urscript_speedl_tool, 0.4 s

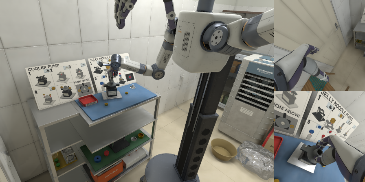R -167 528 1147, 0 100 1, -31 0 95, 29, tips 15 25 124, 24 69 125, 6 69 125, -10 40 66, -21 39 59. L 25 30 377, 0 100 0, 98 0 22, 96, tips 15 12 123, 21 -106 124, 4 -106 125, -13 -107 122, -28 -104 102. Camera 676, 3 47 88, 100 -6 0

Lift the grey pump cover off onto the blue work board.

speedl(in_tool([0.000, 0.000, 0.003, 0.00, 0.00, 0.00]), a=5) # right
rq_move(233) # right
set_thumb([0.004, 0.041, -0.013]) # right
set_index([-0.003, -0.021, -0.006]) # right
set_middle([0.000, -0.019, -0.007]) # right
set_ring([0.000, 0.000, -0.008]) # right
set_little([0.000, 0.000, -0.007]) # right
speedl(in_tool([0.000, 0.000, 0.000, 0.00, 0.00, 0.00]), a=5) # left
rq_move(0) # left
set_thumb([0.000, 0.000, 0.000]) # left
set_index([0.000, 0.000, 0.000]) # left
set_middle([0.000, 0.000, 0.000]) # left
set_ring([0.000, 0.000, 0.000]) # left
set_little([0.000, 0.000, 0.000]) # left
